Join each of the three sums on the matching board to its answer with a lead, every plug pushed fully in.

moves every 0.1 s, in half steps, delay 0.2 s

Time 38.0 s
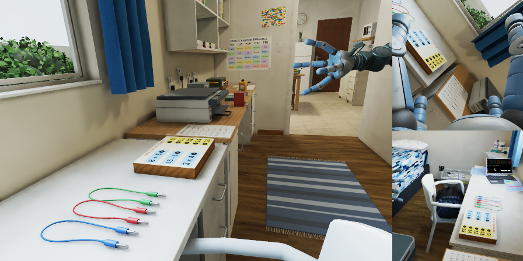C518 R604516468400507499498492600160t500407658i593500658m500593658r407500658e697469437

hold
B502500495
B506500482
B511500465
B516499450
R501500501 B520499440
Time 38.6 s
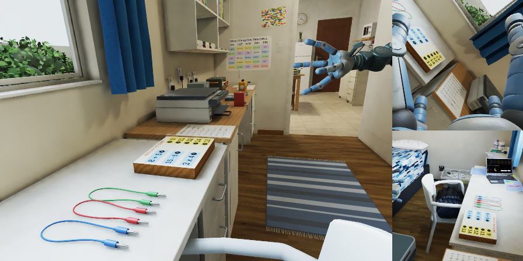C518 R605516472400507502502492600160t500407658i593500658m500593658r407500658e697469437

B522499435
B522499435
B520499440
B517499449
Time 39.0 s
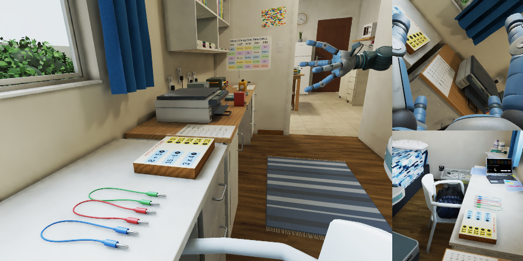C518 R616516488402507521520492598160t500407658i593500658m500593658r407500658e699469437

B512499463
B507500480
B505500497
R497500500 B511500509
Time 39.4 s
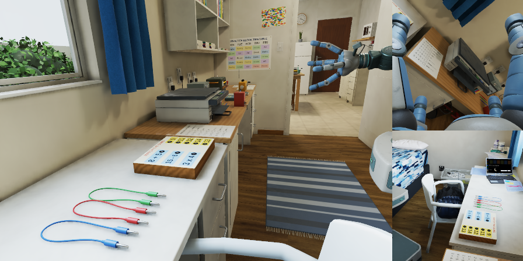C518 R626516500406507534534492594160t500407658i593500658m500593658r407500658e702469437

B522500518
B534501527
B544501534
R496500499 B552502539
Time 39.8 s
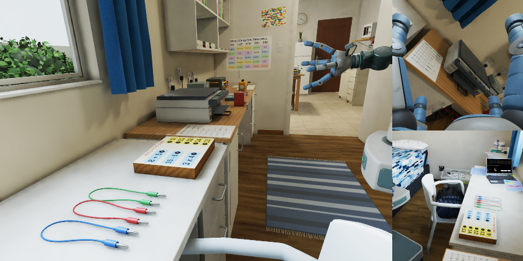C518 R614516503405507530529492595160t500407658i593500658m500593658r407500658e692469445

B558502543
B561503546
B562503546
R500500500 B560502544
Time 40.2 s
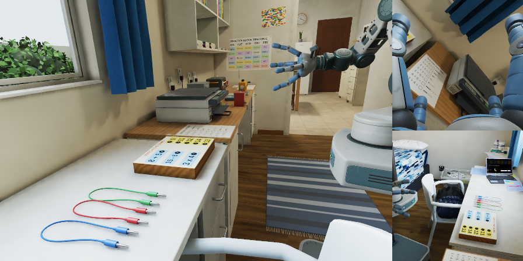C518 R578516510402507517516492598160t500407658i593500658m500593658r407500658e664469462

B555502539
B548502536
B540501529
B529501519
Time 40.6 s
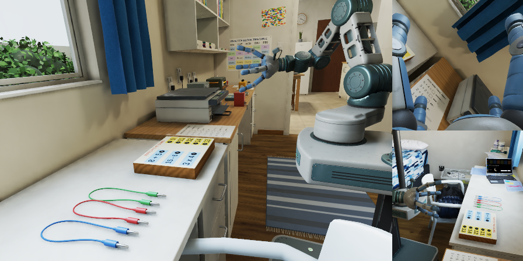C518 R543516511400507504503492600160t500407658i593500658m500593658r407500658e634469475

B516500511
R506498500
hold
hold
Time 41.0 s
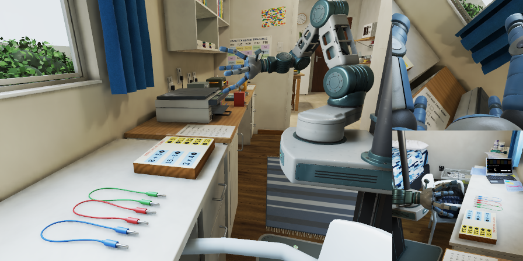C518 R531516511400507500500492600160t500407658i593500658m500593658r407500658e624469478

hold
hold
hold
R491504486501500496500t500509500i491500500m500491500r509500500
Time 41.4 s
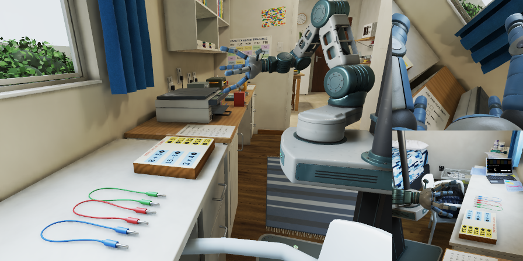C518 R532516512400507500500492600160t500407658i593500658m500593658r407500658e625469478

R479508473502500489500t500512500i488500500m500488500r512500500
R465510455505498483500t500511500i489500500m500489500r511500500
R456514441505498477500t500511499i490500499m500490499r510500499
R453516436507498474500t500511500i489500500m500489500r511500500
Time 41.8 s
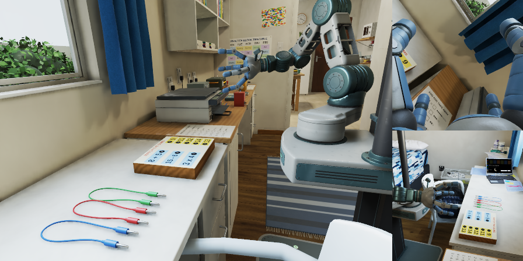C518 R529517507401512500499491600148t500417658i584500658m500584658r416500658e624467475

R451516434507498474500t500511500i489500500m500489500r511500500
R453518436506498473500t500512500i489500500m500489500r511500500
R452518437506498473500t500511500i489500500m500489500r511500500
R453514439507498474500t500511500i489500500m500489500r511500500
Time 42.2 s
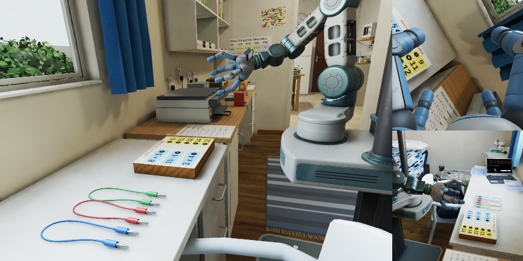C518 R518522492405532499494486599118t500433658i570500658m500570658r430500658e623462460

R454516437506498476500t500512500i489500500m500489500r511500500
R454518437504498474500t500512500i489500500m500489500r511500500e495500509
R452520437506498473500t500512500i488500500m500488500r512500500e478498521
R453520436507498474500t500512500i488500500m500488500r512500500
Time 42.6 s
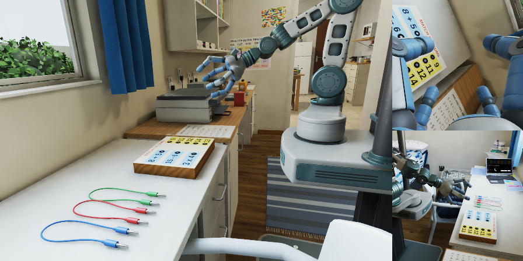C518 R509526480412547499490483598093t500446658i558500658m500558658r442500658e626462458

R450522439506496476500t500512500i488500500m500488500r512500500
R453526439504496474500t500513500i487500500m500487500r513500500
R453526439504496474500t500512500i487500500m500487500r513500500
R452528440504496474500t500506500i487500500m500487500r513500500
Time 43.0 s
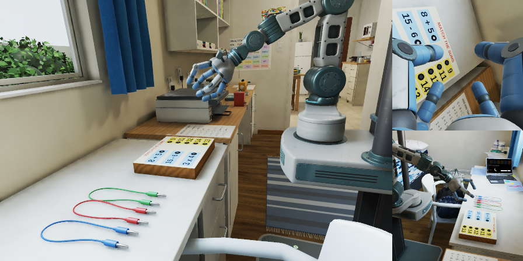C518 R499531466422563499484482597063t500462658i544500658m500544658r456500658e618462463

R453528439506494476500t500504498i494500498m500494498r506500498
R452526437505494477500t500513495i482500493m500482493r518500493
R452528437503496476500t500504499i493500498m500494498r507500498
R452530440504496474500t500507497i486500495m500486495r514500495
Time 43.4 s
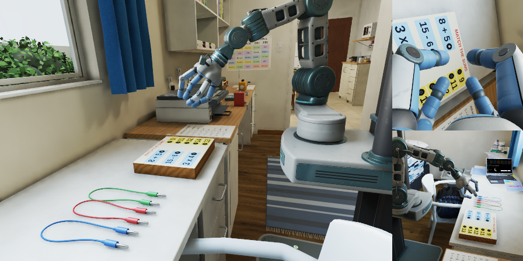C518 R489537453436577499477482596040t500472657i531500657m500531657r469500657e601462464

R453532441504494474500t500493503i506500504m500506504r494500504
R453536441503494476500
R455538443502494477500t500494503i508500504m500508504r492500504
R456542444502494477500e409532466
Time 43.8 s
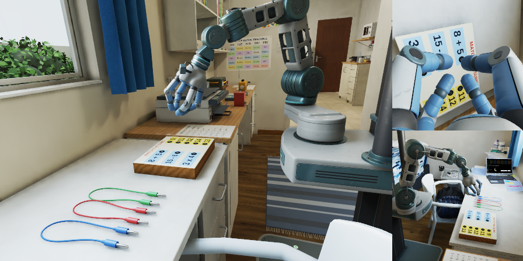C518 R480544440452588499470484594029t500475656i523500655m500523655r477500655e580465461

R458544445502494477500m500501500e409540464
R458546445502494477500i501500500r499500500e406536464
R458546445502494477500e407538462
R458548445502494477500
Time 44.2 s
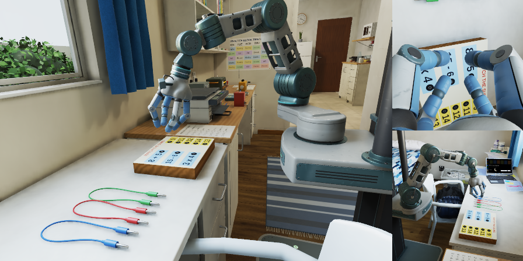C518 R471553427468595499464489593038t500471658i528500658m500528658r472500658e559472453

R459548447502494477500
R458548448502492477500
R458550448502492477500
R464554454499494480500
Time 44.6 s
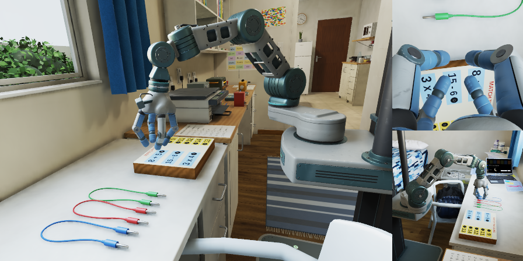C518 R462564416486599500458494591038t500471658i528500658m500528657r472500658e539481444

R471558463501496484500
R483552480500498492500
R494540492
R499522501
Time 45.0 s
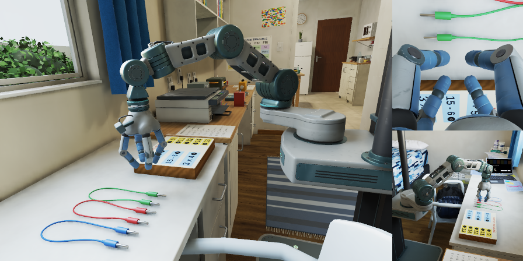C518 R456577406501600500454500589038t500471658i528500658m500528657r472500658e519493434

R501508501
hold
hold
hold
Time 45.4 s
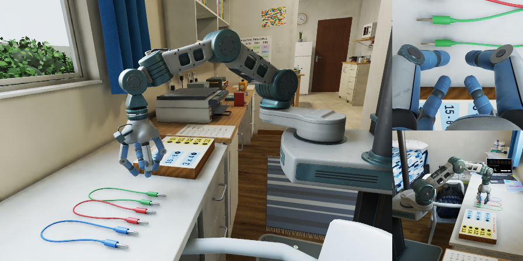C518 R456580406500600500454500589038t500471658i528500658m500528657r472500658e519494434

hold
R499500501
hold
hold
R500498500
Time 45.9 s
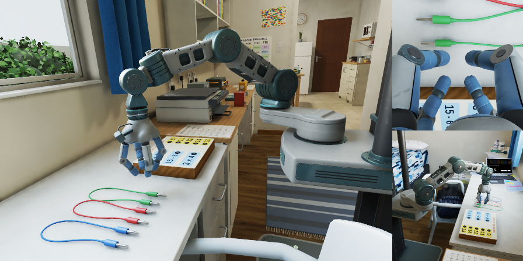C518 R455580406500600500454500589038t500471658i528500658m500528657r472500658e519494435

hold
hold
R500512494t500503498i495500498m500496498r505500498
R499526486t500512495i482500492m500482492r518500492
R497546476t500504499i494500498m500494498r506500498
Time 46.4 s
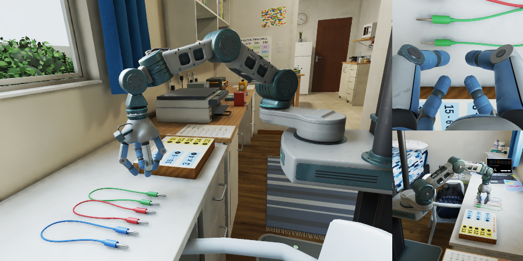C518 R455580406500600500454500589038t500472658i528500658m500528657r472500658e519495434

R497558470t500511495i483500492m500483492r517500492e486534479
R499552480t500497503i506500504m500506504r494500504e491530486
R500536492t500502499i496500499m500497499r504500499e491522492
R500518500t500493503i509500505m500510505r491500505
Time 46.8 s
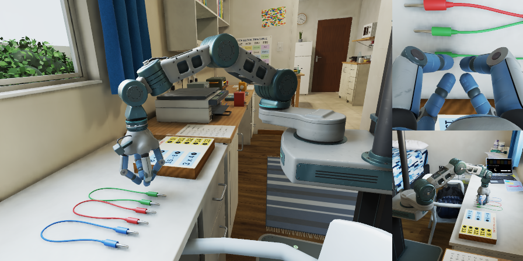C518 R455589402500600500454500589017t500480654i516500653m500516653r484500653e516499431

Rt500497502i507500503r493500503
hold
Rm500503502
hold
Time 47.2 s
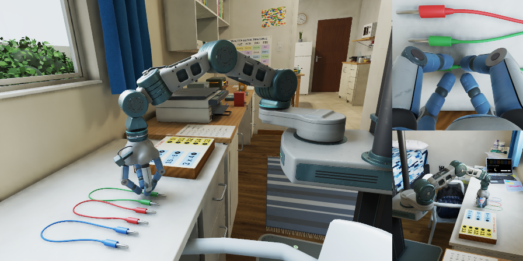C518 R455594401500600500454500589025t500477656i520500656m500521656r480500656e515502430

R500502500
R500504500
R500506500
R500506500
R500504500
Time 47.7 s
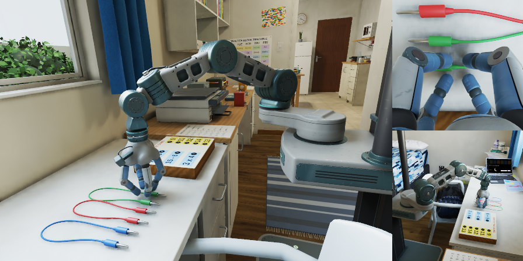C518 R455594401500600500454500589028t500477657i523500657m500524658r477500657e515502430

R500504500
R500506500
R500506500
R500506500
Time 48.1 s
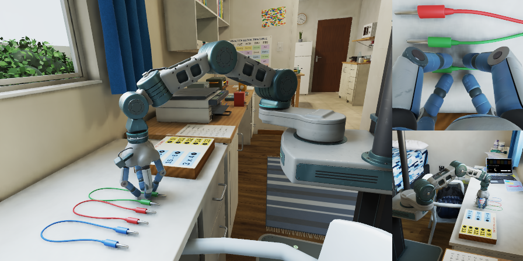C518 R455595401500600500454500589028t500477657i523500657m500524658r477500657e515502430

R500506500
R500500500
hold
hold
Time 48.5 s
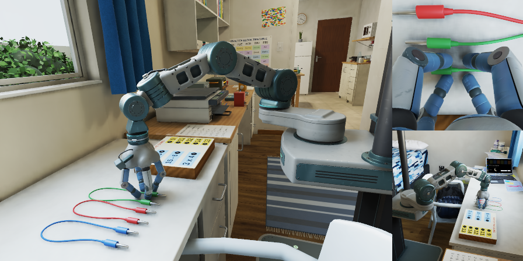C518 R455596401500600500454500589028t500477657i523500657m500523657r477500657e515503430

hold
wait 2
R501500501500502500500t500502500i499500500m500497500r501500500
R501502501t500505500i496500500m500495500r504500500
R500504500m500495500
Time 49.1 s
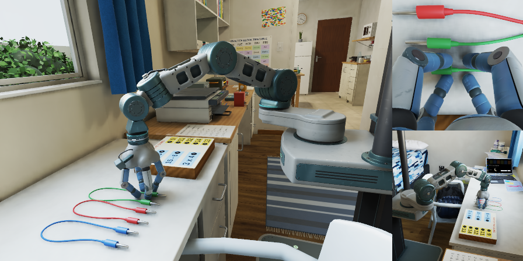C518 R455596401500600500454500589028t500477657i523500657m500524658r477500657e515503430

R500504500t500505500i496500500m500495500r504500500
Rt500499500i496500500r499500500
R499506501t500503499i497500499m500496498r504500498
Rt500506498i494500498m500493497r508500497
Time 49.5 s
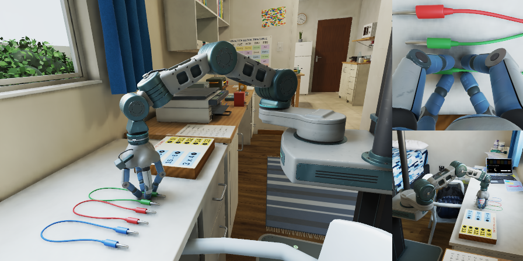C518 R455596401500600500455500589019t500481658i520500657m500519658r479500657e515503430

Rt500506498m500494497
hold
R499504501i498500499r507500497
R499498501
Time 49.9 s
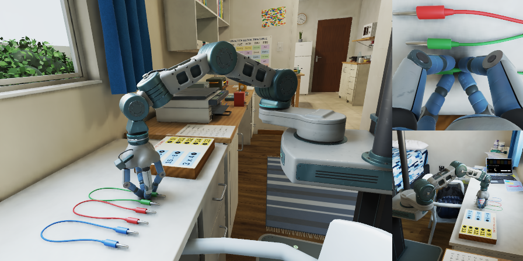C518 R455596401500600500454500589013t500482657i514500655m500513656r480500657e515503430

R499490501
R499474501
R500464500
R500470500
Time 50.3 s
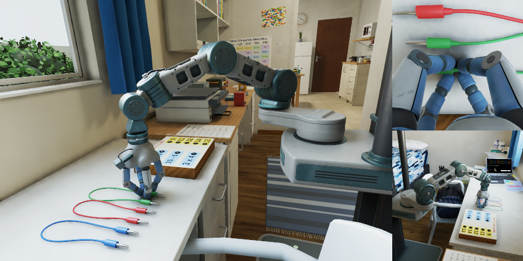C518 R455595401500600500455500589012t500482657i513500655m500513655r480500657e515501430

R500480500
R500490500
hold
hold
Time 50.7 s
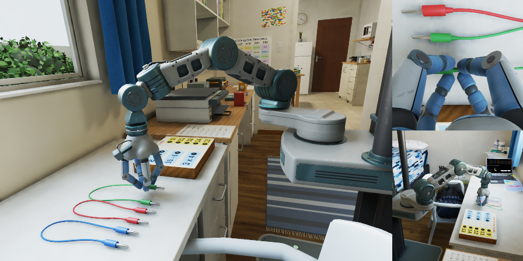C518 R455589401500600500455500589012t500482657i513500655m500513655r480500657e516499431

hold
hold
hold
hold
R501500499
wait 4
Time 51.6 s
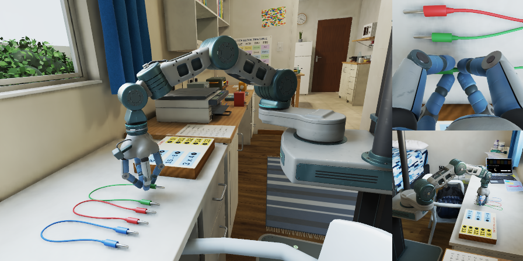C518 R455589401500600500455500589012t500482657i513500655m500513655r480500657e516499431

R500490500499498504500
R501480501499496510500t500506498i499500499m500497499r508500497
R505468510498492520500i498500499r509500497
R507460519496490529500t500506497
R507454534495488533500t500507497m500497498r509500496
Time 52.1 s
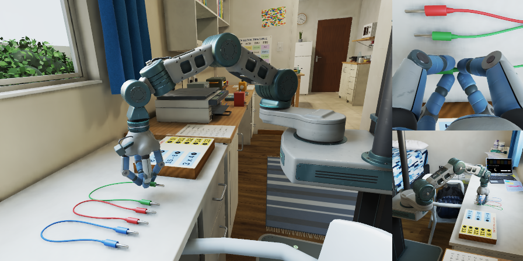C518 R455586401495600499453498588011t500482658i512500655m500512655r480500657e518497431

R508454542495488536500
R507456546496486537500
R508458551499486537500
R508464551499488537500
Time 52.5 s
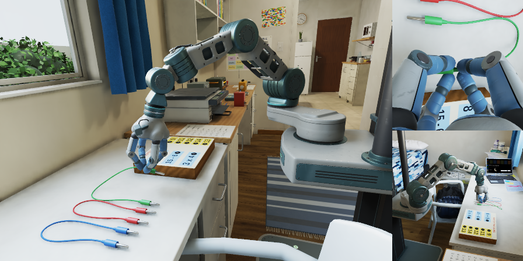C518 R456577408470595494447489584010t500482658i512500654m500511655r481500657e533488439

R507468552499488537500e571480537
R508472556499488537500
R507474558499488537500
R507480558501490538500
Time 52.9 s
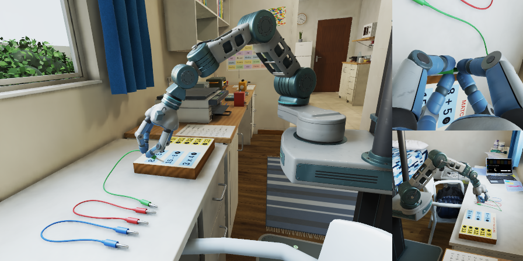C518 R457568421443581488444472578010t500482658i512500654m500511654r481500657e553480450

R506486559502490540500
R507486561502490540500
R505488563503492538500
R505492566503494538500
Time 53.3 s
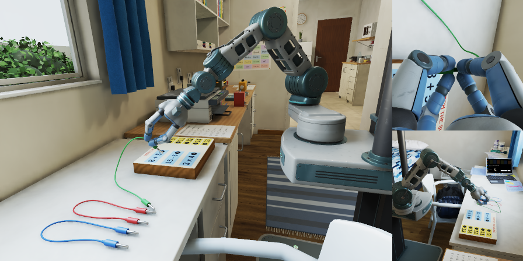C518 R457564432425565484448458574010t500482658i512500654m500511654r481500658e561478455

R505494566503494538500
R505494566505494539500
R503496568505494539500e491546551
R503504562503494538500
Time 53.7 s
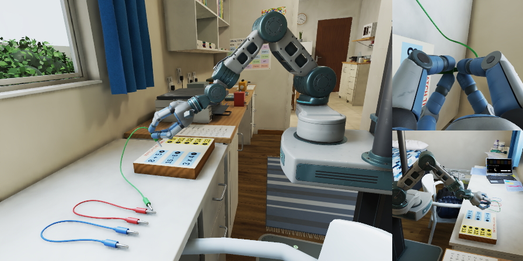C518 R458561448410539482460440570010t500483657i512500654m500511654r481500658e564482464

R503510556503496532500
R502528540501498523500
R501544520499498513500
R500544506500498506500
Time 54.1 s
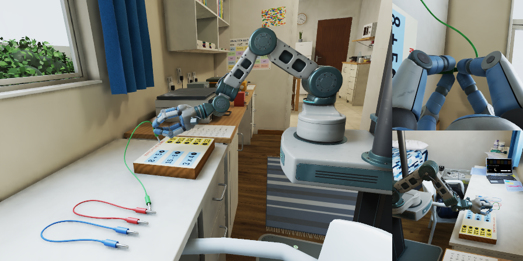C518 R458562459404519480472431567010t500483657i512500654m500511654r481500658e561491473

R500534500
R500520500
hold
hold
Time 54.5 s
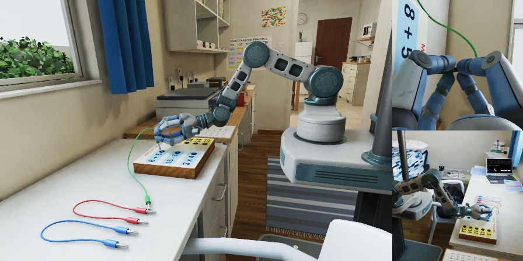C518 R459571460403516480475430567010t500483657i512500654m500511654r481500658e557502478

hold
hold
hold
hold
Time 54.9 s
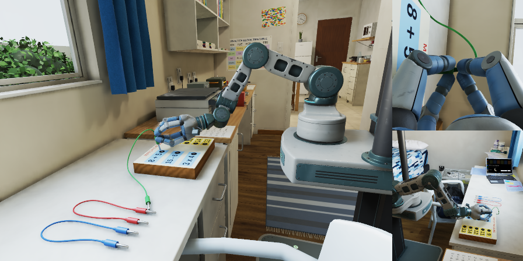C518 R459571460403516479474430567010t500483657i512500654m500511654r481500658e557502478

hold
hold
hold
hold
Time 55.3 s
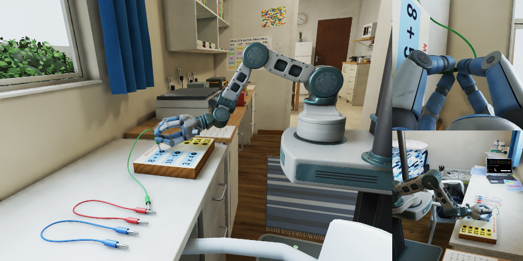C518 R459571460403516479474430567010t500483657i512500654m500511654r481500658e557502478

hold
hold
hold
hold
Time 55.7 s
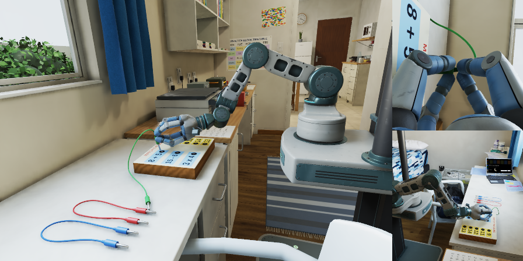C518 R459571460403516479474430567010t500483657i512500654m500511654r481500658e557502478

hold
hold
hold
hold
hold
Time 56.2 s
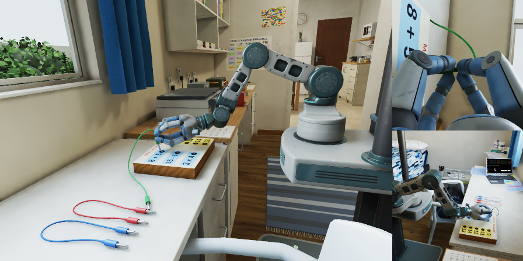C518 R459571460403516479474430567010t500483657i512500654m500511654r480500658e557502478

hold
hold
hold
hold
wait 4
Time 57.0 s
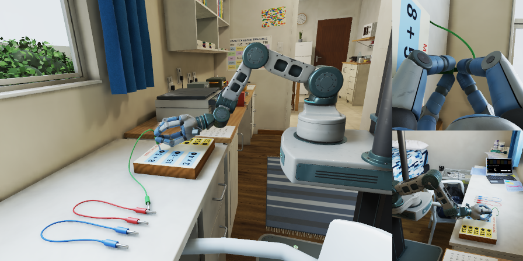C518 R459571460403516479474430567010t500483657i512500654m500511654r480500658e557502478

R504502501
R509506505
R509512505
R506514503
R503514500
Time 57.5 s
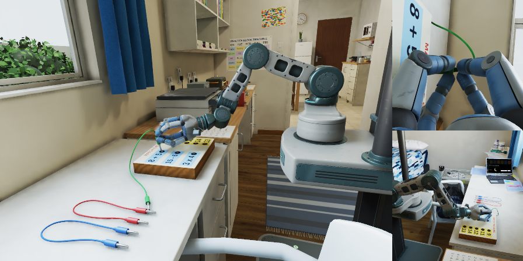C518 R460572461403516479474430567010t500483657i512500654m500511654r480500658e557503478

R501510499
hold
Rt500506497
R500502500t500502498i503500500m500502500r505500497
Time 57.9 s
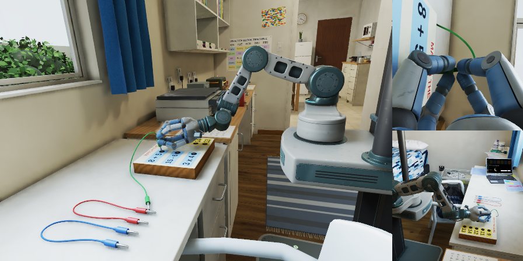C518 R460574461403515480475430567010t500483657i512500654m500511654r481500657e557505479

Rt500495499i511500502m500511502r497500499
R499502499t500490500i515500503m500516503r492500500
Rt500490501i513500503m500514503r491500501
R497500500501498493500r493500501
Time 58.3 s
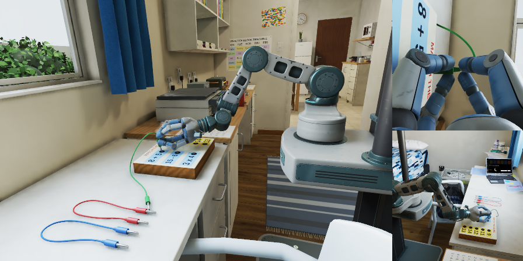C518 R460574461403516479474430567018t500480657i518500656m500517655r479500657e557505479

R497500500502498483500r497500500
R496498499505500467500
R496498496509500454500i501500500m500501500
R493498499511500443500e514418467
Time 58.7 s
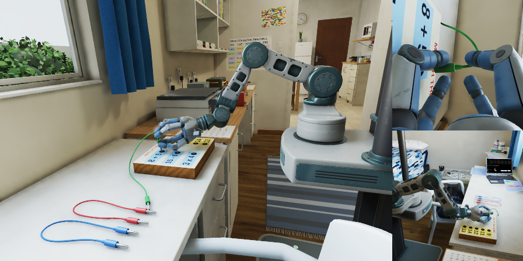C518 R460575461405524478467432566037t500471658i528500658m500528658r471500658e557502479

R492500500511500437500
R490498502512502436500
R489500501514502434500
R489500498512500438500
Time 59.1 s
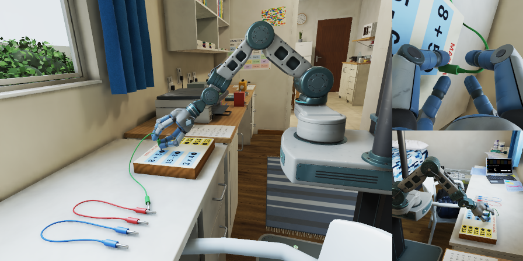C518 R459576460424562481441446560038t500471658i529500658m500528658r471500657e558485473

R490500496511500446500
R491500498509500460500
R494500497504500474500
R497498500502500489500
